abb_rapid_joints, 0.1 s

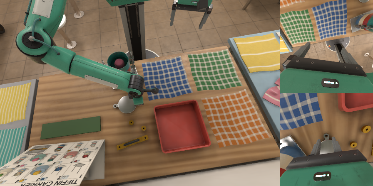R joints 80 18 -111 85 -99 65 -20, 583 -49 58, 0 0 -100, 100 1 0, 39. L joints 86 55 -73 139 99 -100 63, 375 208 350, 0 -1 -100, -36 -93 1, 110. Torso joints 740. Base. Camera 816 -29 763, -36 -1 -93, 14 99 -6
T_ROB_R: MoveAbsJ [80.0,18.3,-111.2,85.2,-98.6,65.2,-19.9], vmax, fine, tool0;
T_ROB_R: g_MoveTo 38.6;
T_ROB_L: MoveAbsJ [85.6,55.1,-72.8,138.8,98.7,-100.4,63.3], vmax, fine, tool0;
T_ROB_L: g_MoveTo 110.0;
Set_torso [740.3];
Set_base [0.0,0.0,0.0];

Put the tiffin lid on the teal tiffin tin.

T_ROB_R: MoveAbsJ [79.5,18.1,-111.4,84.7,-99.0,64.8,-20.0], vmax, fine, tool0;
Set_base [0.2,-0.2,0.0];
